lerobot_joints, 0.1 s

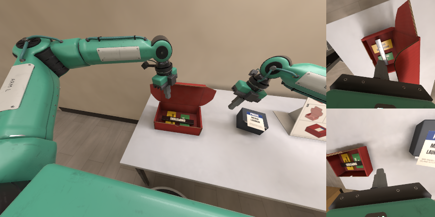R joints 100 54 -93 105 -73 81 -130, 567 -229 172, -1 27 -96, 1 -96 -27, 0. L joints 107 34 -94 107 106 -82 135, 538 79 209, 2 -14 -99, 89 -45 8, 0. Torso joints 509. Base. Camera 134 16 541, 68 15 -72, 21 -98 0
{"right_j1.pos": 100.0, "right_j2.pos": 53.7, "right_j3.pos": -93.2, "right_j4.pos": 105.0, "right_j5.pos": -72.6, "right_j6.pos": 81.4, "right_j7.pos": -130.1, "right_grip.pos": 0, "left_j1.pos": 106.8, "left_j2.pos": 33.9, "left_j3.pos": -94.4, "left_j4.pos": 106.6, "left_j5.pos": 106.1, "left_j6.pos": -82.5, "left_j7.pos": 135.1, "left_grip.pos": 0, "t1.pos": 509.0, "forward.pos": 0.0, "left.pos": 0.0, "turn_left.pos": 0.0}

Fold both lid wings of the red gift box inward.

{"right_j1.pos": 99.2, "right_j2.pos": 53.0, "right_j3.pos": -92.8, "right_j4.pos": 101.2, "right_j5.pos": -68.0, "right_j6.pos": 81.4, "right_j7.pos": -118.8, "right_grip.pos": 0, "left_j1.pos": 105.9, "left_j2.pos": 38.7, "left_j3.pos": -93.9, "left_j4.pos": 108.0, "left_j5.pos": 108.2, "left_j6.pos": -79.8, "left_j7.pos": 147.6, "left_grip.pos": 0, "t1.pos": 509.0, "forward.pos": 0.1, "left.pos": 0.0, "turn_left.pos": 0.0}
